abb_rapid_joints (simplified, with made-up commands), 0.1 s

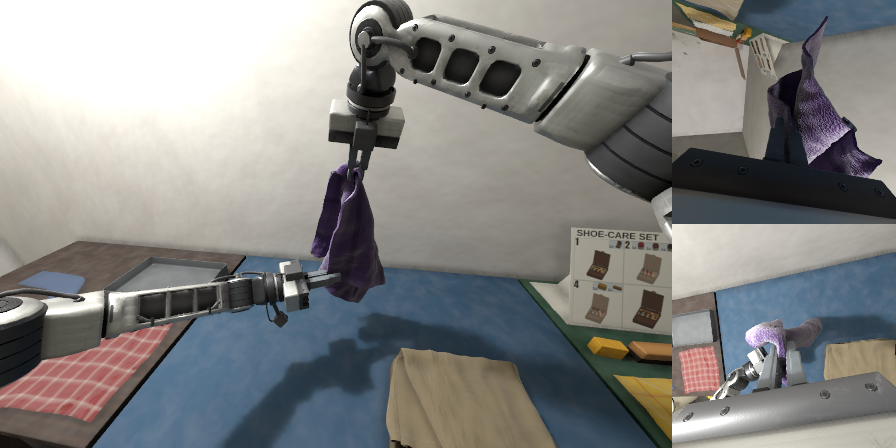R joints 115 17 -86 70 -88 92 60, 556 -56 1268, 39 7 -92, -7 -99 -10, 8. L joints 73 34 -103 80 30 31 43, 539 -14 1028, 29 -96 -4, 96 29 3, 3. Torso joints 482. Base. Head -2 28. Camera 131 -3 1384, 88 -3 -47, -4 -100 0
T_ROB_R: MoveAbsJ [115.1,16.6,-85.5,69.8,-87.8,92.3,59.7], v10, fine, tool0;
T_ROB_R: g_MoveTo 7.8;
T_ROB_L: MoveAbsJ [73.3,33.9,-102.9,79.9,29.6,31.4,42.5], v10, fine, tool0;
T_ROB_L: g_MoveTo 3.1;
Set_torso [482.4];
Set_base [0.0,0.0,0.0];
Set_head [-2.0,28.0];

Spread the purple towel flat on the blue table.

T_ROB_R: MoveAbsJ [115.1,16.6,-85.5,69.8,-87.8,92.3,59.8], v10, fine, tool0;
T_ROB_R: g_MoveTo 8.3;
T_ROB_L: MoveAbsJ [78.8,38.2,-106.1,85.1,27.1,26.5,44.3], v300, fine, tool0;
T_ROB_L: g_MoveTo 0.2;
